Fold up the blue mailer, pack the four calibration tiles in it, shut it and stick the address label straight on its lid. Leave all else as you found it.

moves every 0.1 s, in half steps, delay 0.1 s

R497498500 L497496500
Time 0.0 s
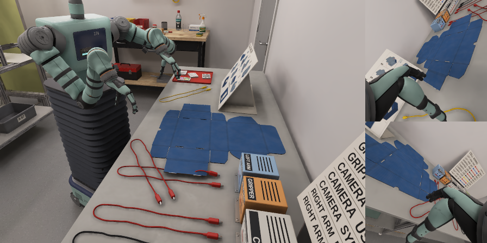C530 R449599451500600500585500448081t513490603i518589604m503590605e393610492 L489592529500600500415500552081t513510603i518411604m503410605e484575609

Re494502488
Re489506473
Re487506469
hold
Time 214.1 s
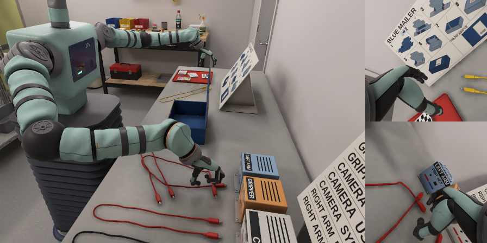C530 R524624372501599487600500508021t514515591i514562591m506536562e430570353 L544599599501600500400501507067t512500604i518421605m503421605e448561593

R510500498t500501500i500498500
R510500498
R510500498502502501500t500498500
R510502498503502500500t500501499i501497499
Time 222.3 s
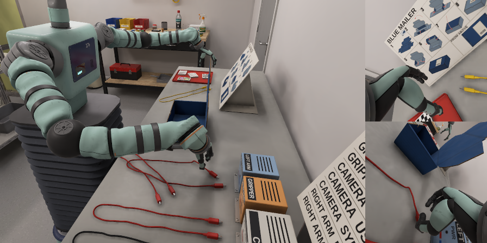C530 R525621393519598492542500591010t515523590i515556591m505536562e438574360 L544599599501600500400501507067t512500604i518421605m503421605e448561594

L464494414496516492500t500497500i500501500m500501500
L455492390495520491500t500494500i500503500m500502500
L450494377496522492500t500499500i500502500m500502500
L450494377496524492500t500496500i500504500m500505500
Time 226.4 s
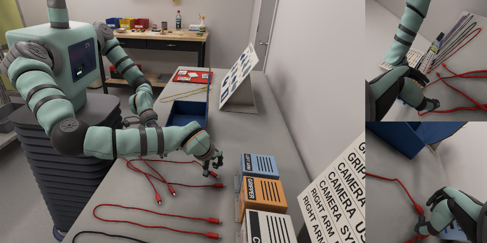C530 R530626389510599490571500571016t514519591i514560591m505536562e440573362 L486618404530589466463543582044t513489605i518433605m503432606e456600510

hold
hold
R501504506 L505514497
R502512510500498500500 L512528494
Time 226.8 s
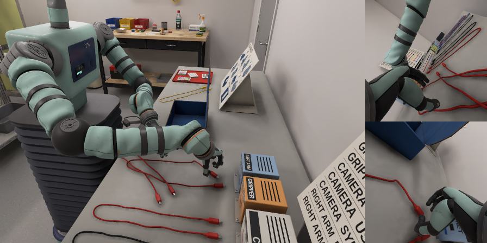C530 R530626389510599490571500571016t514519591i514560591m505536562e440573362 L486618404530589466463543582044t513489605i518433605m503432606e456600511

R502516507 L510526498
R499516504 L502518501
R496512502 L497512503
R496510502 L496508502
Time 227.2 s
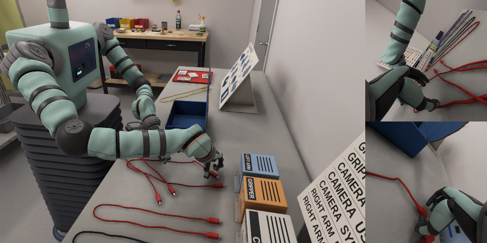C530 R531630390510599491570500572016t514519591i514560591m505536562e441575364 L488624403530589466463543582044t513489605i518433605m503432606e455600510

R499508502 L497508503
R499504502 L499510502
L502510501t502502500
hold
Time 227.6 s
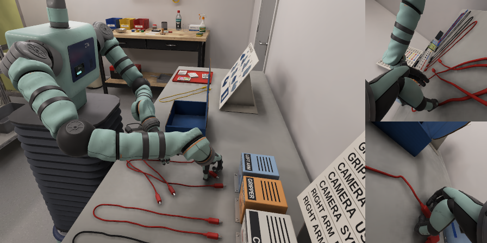C530 R531632391510599491570500572016t514519591i514560591m505536562e441576365 L488625403530589466463543582042t511487604i518433605m503432606e454601510

R500500500t500503500i500497500
Rt500505500i500495501 Lt503504501
Lt504504501
Ri500495501 Lt504505501
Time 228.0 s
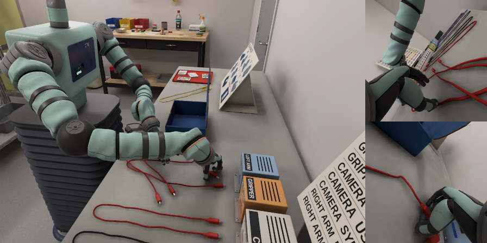C530 R531632391510599491570499572011t514522591i514557591m505536562e441576365 L488625403530589467463543582042t511487604i518433605m503432606e455601510

Ri501495500
Rt501501500i501495500 Lt504506501
Rt500502500i500495500
Rt500503499i500495500 Lt505506501
